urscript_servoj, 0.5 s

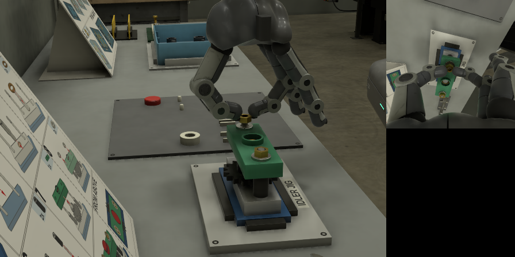R joints -75 8 -40 122 -10 61 172, 391 253 972, 0 0 -100, -92 -38 0, 10, tips 0 -19 158, 30 95 176, 0 13 160, -30 99 175. Torso joints 696. Camera 372 994 1231, 12 -93 -35, -99 -12 -2
servoj([-1.3009, 0.1436, -0.6910, 2.1267, -0.1684, 1.0581, 3.0068])
rq_move(239)
set_thumb([0.000, -0.019, 0.158])
set_index([0.030, 0.095, 0.176])
set_middle([0.000, 0.013, 0.160])
set_ring([-0.030, 0.099, 0.175])
set_torso([0.696])

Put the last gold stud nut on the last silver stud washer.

servoj([-1.2764, 0.1426, -0.6667, 2.1247, -0.1734, 1.0589, 2.8418])
rq_move(232)
set_thumb([0.000, -0.022, 0.158])
set_middle([0.000, 0.015, 0.160])
